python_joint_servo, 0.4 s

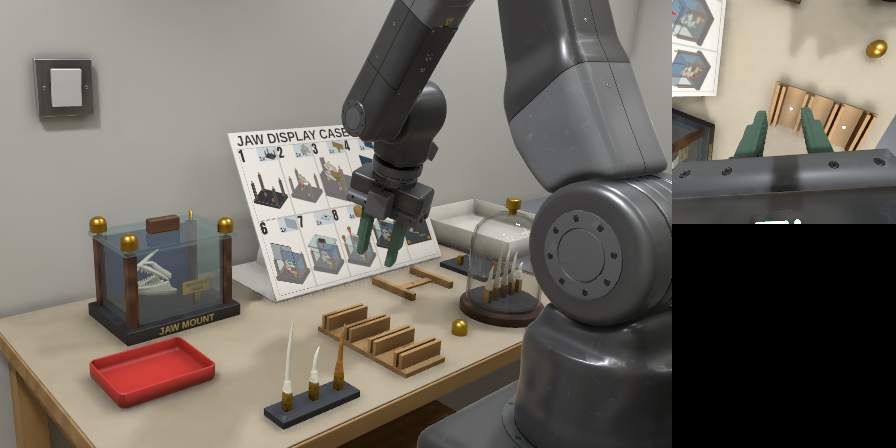R joints 8 33 111 -6 20 68, 478 -129 130, 27 -7 -96, -91 -34 -23, 37. Torso joints 494. Base. Camera -178 545 436, 72 -64 -27, -66 -75 4
arm.servo_j([0.132, 0.576, 1.939, -0.106, 0.344, 1.193])
arm.gripper.move(0.037)
torso.move(0.494)
base.move(0.000, 0.000, 0.000)

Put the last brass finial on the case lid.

arm.servo_j([0.355, 0.638, 1.869, -0.015, 0.569, 0.766])
